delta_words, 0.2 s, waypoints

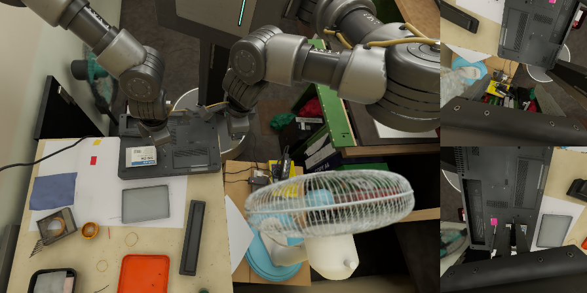R -113 669 284, -1 100 0, 42 0 -91, 10. L 90 602 298, -1 100 0, -11 0 99, 92. Base. Camera 1529, 9 92 37, 99 -10 0

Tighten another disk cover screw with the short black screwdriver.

R down 4 near 1 cw 8 close 10 L near 1 B500500500
